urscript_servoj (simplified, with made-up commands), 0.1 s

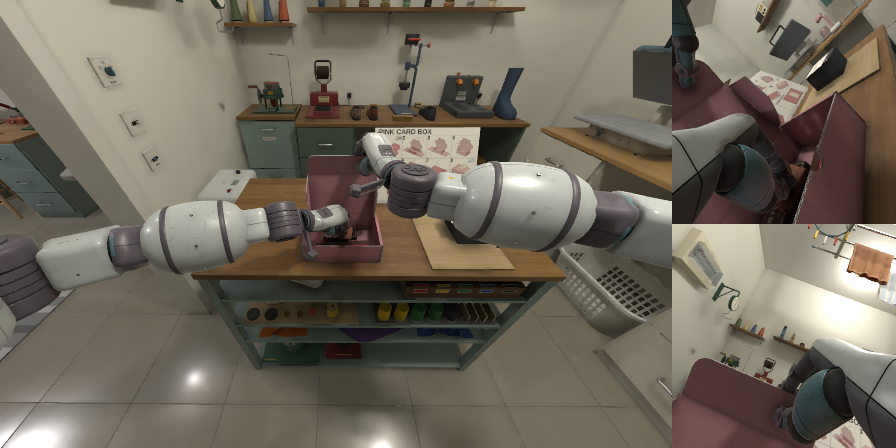R joints 111 49 -88 119 -4 -59 99, 830 -68 1086, 73 24 -64, 67 0 75, 0, tips 23 52 152, 30 73 154, 6 69 155. L joints 101 43 -88 109 31 -34 35, 773 -8 868, 41 -15 -90, -55 75 -37, 0, tips 19 -59 150, 31 -65 155, 6 -64 154. Torso joints 402. Base. Head 0 40. Camera 228 0 1363, 77 0 -64, 0 -100 0
right: servoj([1.9388, 0.8469, -1.5379, 2.0770, -0.0624, -1.0370, 1.7222])
right: rq_move(255)
right: set_thumb([0.023, 0.052, 0.152])
right: set_index([0.030, 0.073, 0.154])
right: set_middle([0.006, 0.069, 0.155])
left: servoj([1.7648, 0.7564, -1.5408, 1.9054, 0.5483, -0.5854, 0.6172])
left: rq_move(255)
left: set_thumb([0.019, -0.059, 0.150])
left: set_index([0.031, -0.065, 0.155])
left: set_middle([0.006, -0.064, 0.154])
set_torso([0.402])
set_base([0.000, 0.000, 0.0000])
set_head([-0.0005, 0.6993])

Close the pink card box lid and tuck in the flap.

right: servoj([1.8229, 0.8241, -1.5470, 2.0119, -0.4094, -1.0170, 1.8604])
right: set_thumb([0.023, 0.063, 0.147])
right: set_index([0.029, 0.060, 0.150])
right: set_middle([0.006, 0.061, 0.151])
left: servoj([1.7565, 0.7489, -1.5497, 1.8840, 0.5512, -0.5731, 0.6122])
left: rq_move(254)
left: set_thumb([0.023, -0.065, 0.148])
left: set_index([0.029, -0.055, 0.151])
left: set_middle([0.006, -0.060, 0.152])
set_base([0.000, 0.000, 0.0001])
